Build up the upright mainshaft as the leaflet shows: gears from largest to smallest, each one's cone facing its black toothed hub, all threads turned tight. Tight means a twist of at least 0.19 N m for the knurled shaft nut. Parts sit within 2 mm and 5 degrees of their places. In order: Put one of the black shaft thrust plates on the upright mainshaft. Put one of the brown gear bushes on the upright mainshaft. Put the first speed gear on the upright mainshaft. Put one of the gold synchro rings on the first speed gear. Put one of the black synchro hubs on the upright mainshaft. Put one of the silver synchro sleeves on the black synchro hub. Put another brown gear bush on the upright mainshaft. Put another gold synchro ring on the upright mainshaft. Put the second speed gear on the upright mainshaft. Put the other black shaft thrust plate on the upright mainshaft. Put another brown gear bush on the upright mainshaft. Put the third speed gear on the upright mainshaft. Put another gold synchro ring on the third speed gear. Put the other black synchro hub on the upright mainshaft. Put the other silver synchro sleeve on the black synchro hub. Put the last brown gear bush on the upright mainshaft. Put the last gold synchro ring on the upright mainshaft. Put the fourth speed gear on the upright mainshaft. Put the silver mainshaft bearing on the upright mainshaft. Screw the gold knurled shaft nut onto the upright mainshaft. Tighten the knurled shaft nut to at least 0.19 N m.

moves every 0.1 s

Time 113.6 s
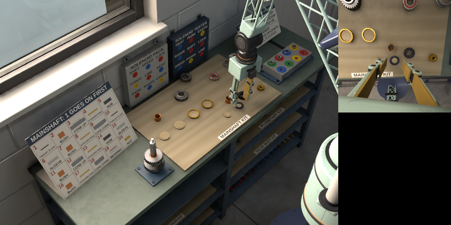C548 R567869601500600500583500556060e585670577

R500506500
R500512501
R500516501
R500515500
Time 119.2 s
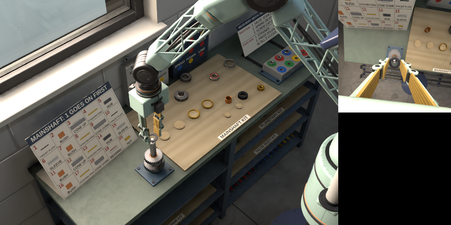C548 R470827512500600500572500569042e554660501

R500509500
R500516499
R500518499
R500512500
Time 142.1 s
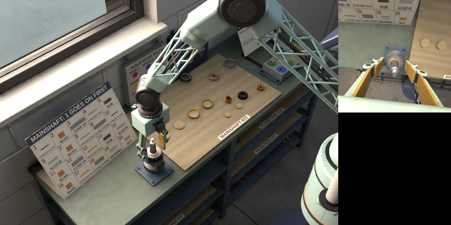C548 R471852511500600500572500569081e540672503

R500491500
R500480500
R500464500
R500453501
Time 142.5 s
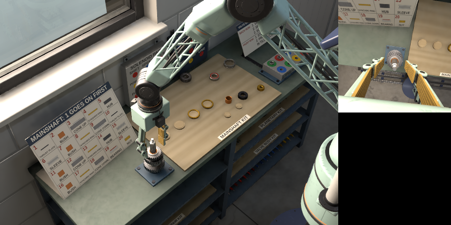C548 R471842511499600500572500569081e544668502

R501445503
R505447508
R513465522
R521486537500500499493
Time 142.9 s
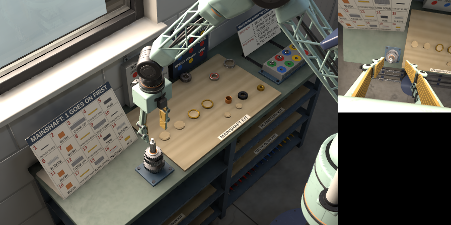C548 R474824517499600501572500569081e557657503

R526506546
R528518547
R527525546
R526528545
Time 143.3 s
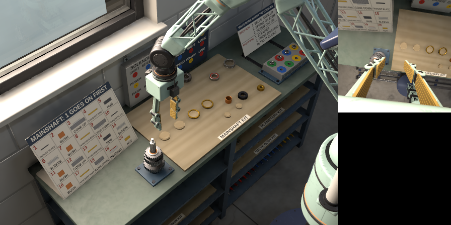C548 R484831536499600499572501569074e560657514

R526528544
R525528544
R526528544
R525528544
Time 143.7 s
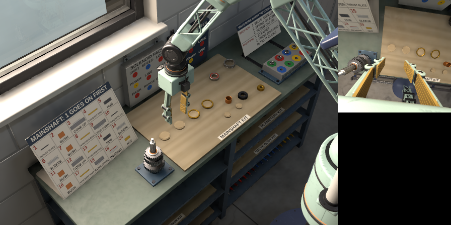C548 R495843554499600499572501569074e559661527

R525528544
R526528544
R526529543
R525528543
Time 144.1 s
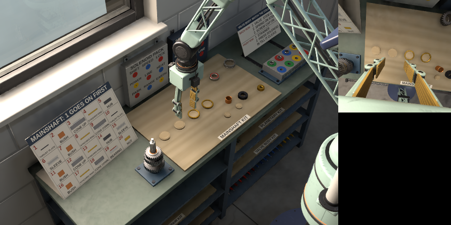C548 R505854572499600499572501569074e558667541

R524529541
R522529538
R516526528
R510521517
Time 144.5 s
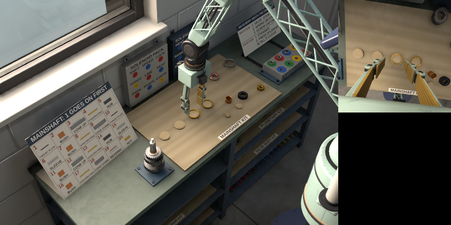C548 R513865586499600499572501569074e558675555

R505515508
R502510503
R500505501
hold
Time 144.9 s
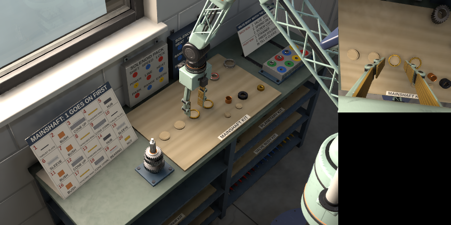C548 R513869587500600500572500569074e556678558

R500500500
hold
hold
hold
R500510500
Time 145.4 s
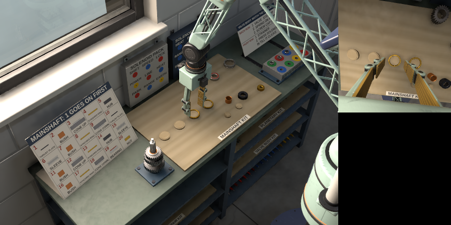C548 R513869587500600500572500569074e556678558

R500519500
R500522500
R500514500
R500506500
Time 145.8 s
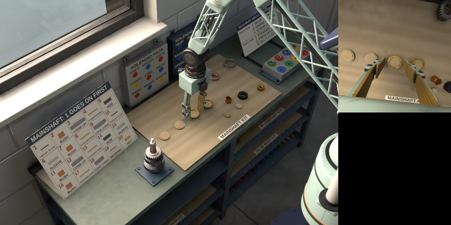C548 R514876587500600500572500569074e552683560

hold
hold
R500500500500500500476
hold
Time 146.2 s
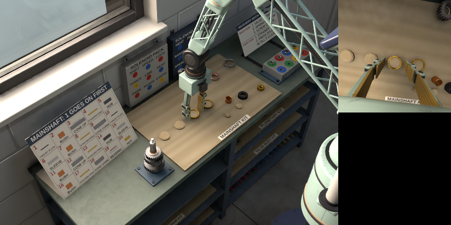C548 R513876587500600500572500569074e552683560

hold
hold
hold
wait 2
R500500500500500500490
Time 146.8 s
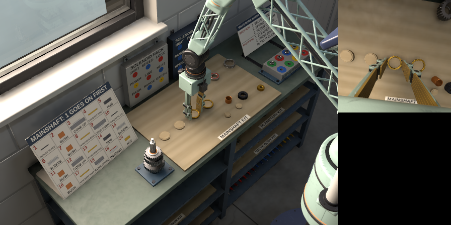C548 R513876587500600500572500569057e552683560

hold
hold
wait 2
R500490500
R499480498
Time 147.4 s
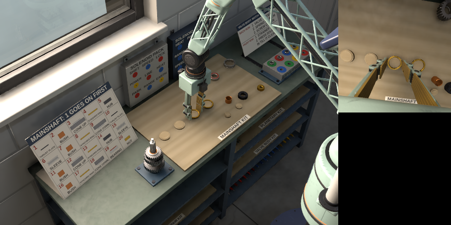C548 R513876587500600500572500569056e552683560

R494467490
R488463480
R482464468
R477469461
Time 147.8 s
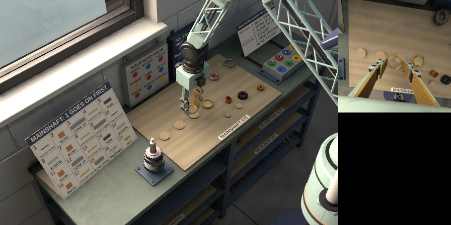C548 R509861580499600501572500569056e557672550

R475473457
R475472457
R475472457
R475473457
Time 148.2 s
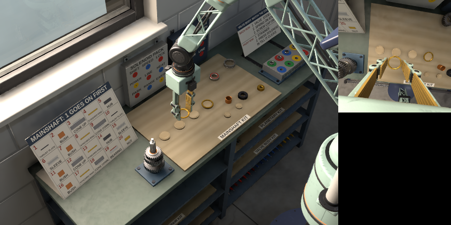C548 R499850563500600502572499569056e556665534

R475473457
R474472457
R475472457
R475472457
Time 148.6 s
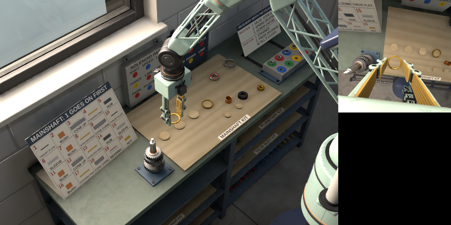C548 R490838545500600502572498569056e558660521

R475473458
R475474457
R474476456
R474480456
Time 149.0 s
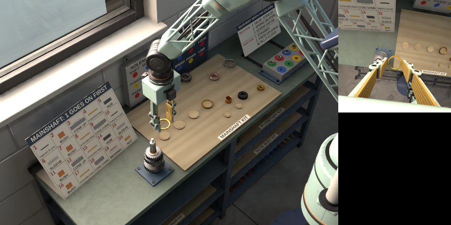C548 R480827527500600502572499569056e559657509

R477491461
R482500469
R487506479
R492507486
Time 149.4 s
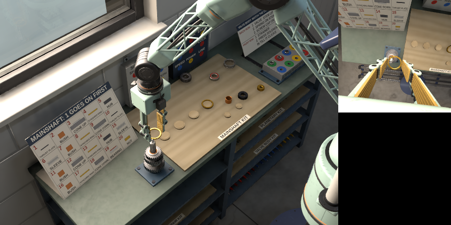C548 R472825514501600501572498569056e555659501

R495506493
R497504496
R499502498
hold
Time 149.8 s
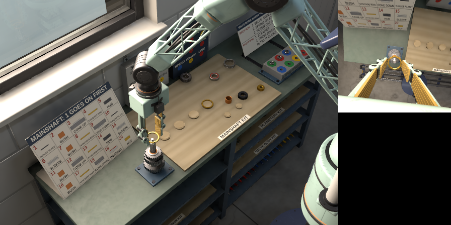C548 R471827512500600500572500569056e554660501

hold
hold
R499511500
R499523500
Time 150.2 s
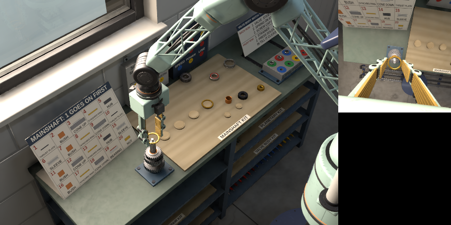C548 R471830511500600500572500569056e553660501

R499538500
R500542500
R500537500
R500526500
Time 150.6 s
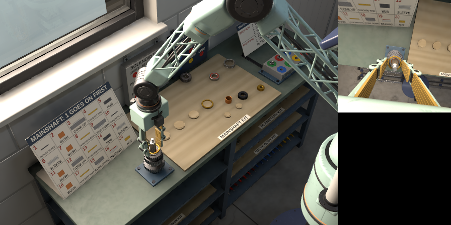C548 R470845511501600500572499569056e544668502

R501514500
R501509500
hold
hold
R500500500
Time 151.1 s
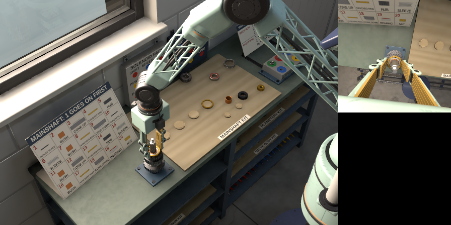C548 R471848511500600500572500569056e542670502

hold
hold
hold
R500500500500500500513
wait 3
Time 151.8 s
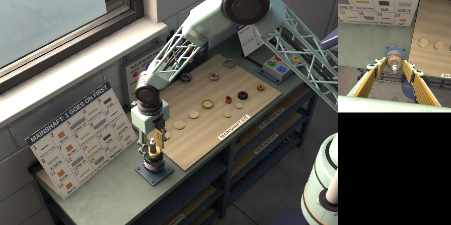C548 R471848511500600500572500569070e542670502

hold
hold
R500491500
R500479500
R500462500
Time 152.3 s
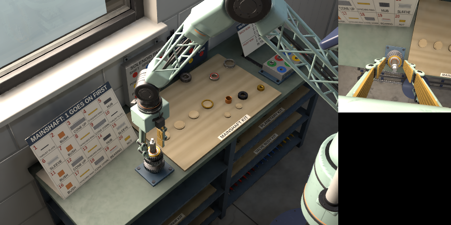C548 R471845511500600500572500569070e544668502

R501452502
R509449509
R519455519
R530473530
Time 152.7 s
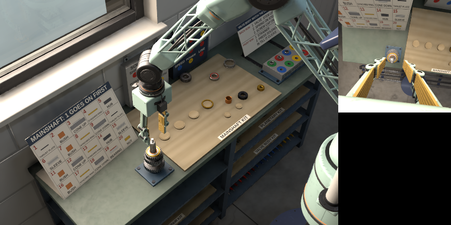C548 R474825515499600501572500569070e557657502

R537491538499500499494
R540505542
R541510542
R541514541
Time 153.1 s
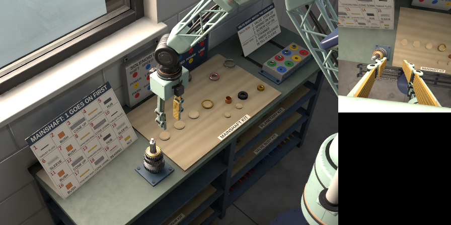C548 R489824531499600499572502569064e567652512

R540516541
R540518541
R540519540
R541519540
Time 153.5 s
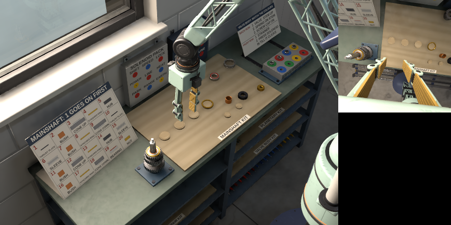C548 R505831548499600498572502569064e571651522

R540519540
R540519540
R540519540
R540519541
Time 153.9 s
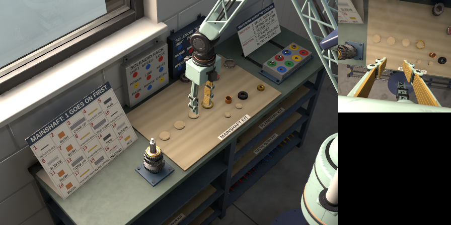C548 R521839564499600498572502569064e575653535

R539519541
R540519540
R540519540
R540519540
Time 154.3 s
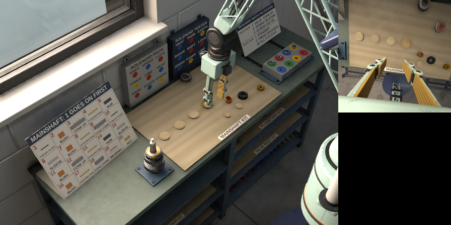C548 R537846580499600498572502569064e579656549

R540520540
R540520540
R540519541
R540519540
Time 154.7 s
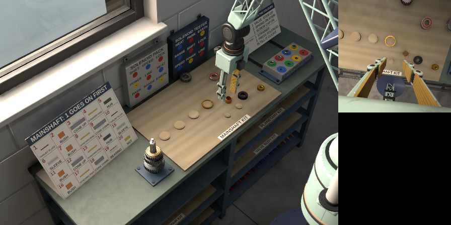C548 R553854597499600498572502569064e585661564

R540519540
R539521539
R536521536
R527521527
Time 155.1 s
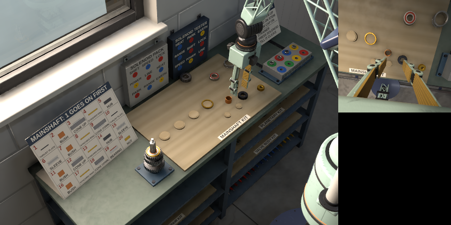C548 R568862613499600498572502569064e593667579

R518519518
R509515509
R504510504
R502505501502500499500
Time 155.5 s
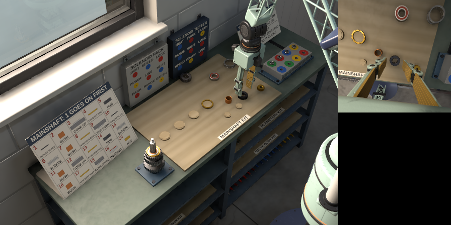C548 R573868617499600499572501569064e594672586

hold
hold
hold
R500507500
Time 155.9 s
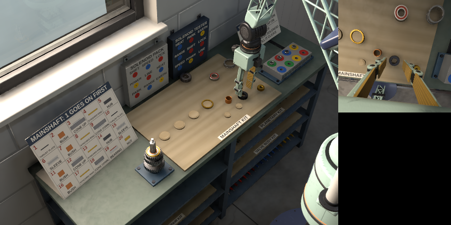C548 R573868618500600500572500569064e593672586

R500513500
R500518500
R500517500
R500513500
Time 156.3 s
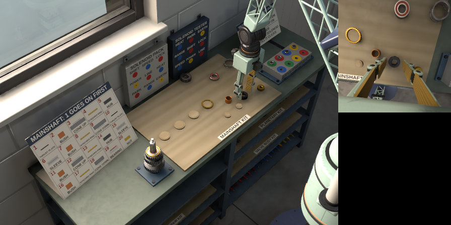C548 R573875617500600500572500569064e591677590

R500509500
hold
hold
hold
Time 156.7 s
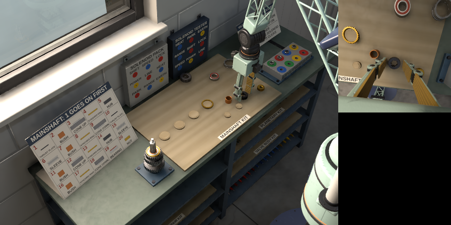C548 R573877617500600500572500569064e590678591

R500500500500500500477
hold
hold
hold
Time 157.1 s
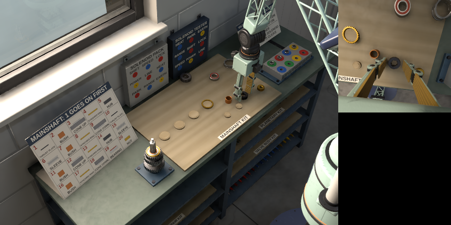C548 R573877617500600500572500569064e590679591

hold
hold
hold
hold
hold
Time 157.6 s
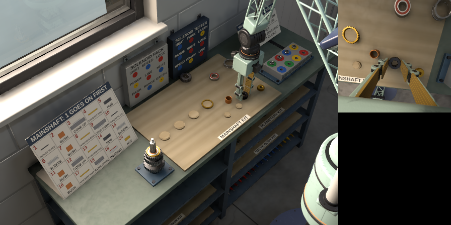C548 R573877617500600500572500569047e590679591

R500500500500500500490
hold
hold
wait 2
R500490500
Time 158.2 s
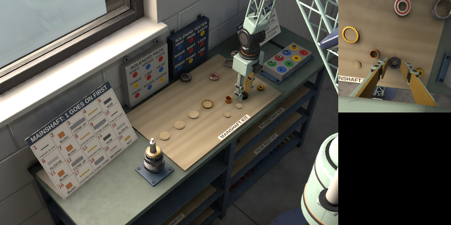C548 R573877617500600500572500569047e590679591

R497479498
R488468488
R477466478
R468471467
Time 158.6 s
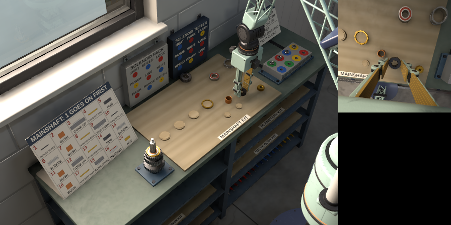C548 R569866613500600501572500569047e591670581

R463477462
R460482460499499500500
R460482459
R460482460
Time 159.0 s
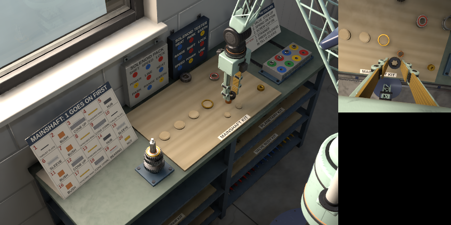C548 R553857597501600502572498570047e582663565

R460483460
R460482459498499502500
R460482459
R460482460
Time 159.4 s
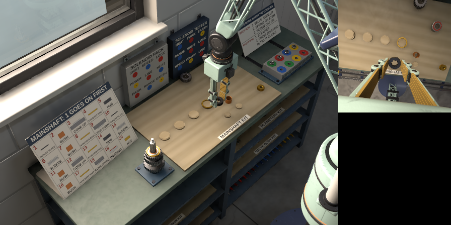C548 R538850581501600502571498570047e576658549

R459482460
R460483459498499501500
R460483459498499501500
R459482460
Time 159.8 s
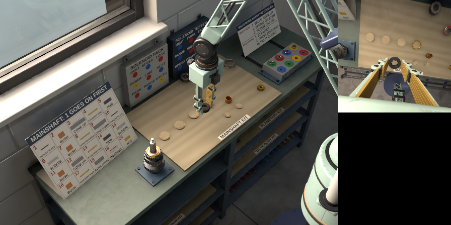C548 R521843564501600502571498571047e571655535

R459482460
R459482460498499501500
R459483460
R460482460
